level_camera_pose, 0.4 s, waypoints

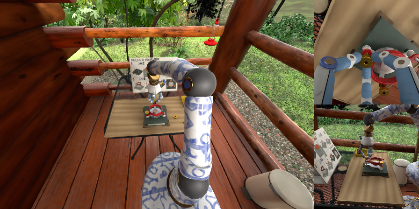R -18 528 543, 1 100 1, 19 1 -98, 21, tips 0 -19 146, 16 9 146, -16 9 145. Camera 1378, 0 73 69, 100 0 0
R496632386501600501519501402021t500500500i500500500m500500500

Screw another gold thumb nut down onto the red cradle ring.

R496634386501600501519501402006t500507497i490494495m509495495
